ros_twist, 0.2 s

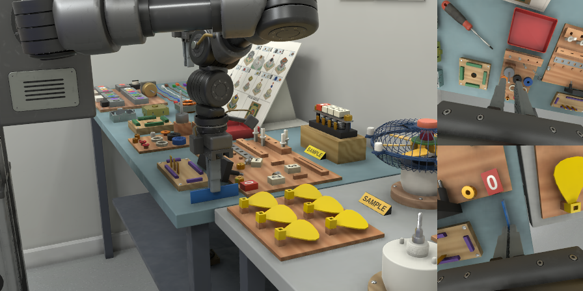R 359 -181 883, 0 -1 -100, 7 -100 1, 2. L 450 350 1074, 0 0 -100, 8 -100 0, 17. Base. Camera 69 -1175 1274, 28 92 -28, 95 -30 -3

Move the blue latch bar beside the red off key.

right_twist: {linear: {x: 0.000, y: 0.000, z: 0.000}, angular: {x: 0.00, y: 0.01, z: 0.00}}
right_gripper: {position: 0.017}
left_twist: {linear: {x: 0.000, y: 0.000, z: 0.000}, angular: {x: 0.00, y: 0.00, z: 0.00}}
left_gripper: {position: 0.017}
cmd_vel: {linear: {x: 0.000, y: 0.000}, angular: {z: 0.00}}
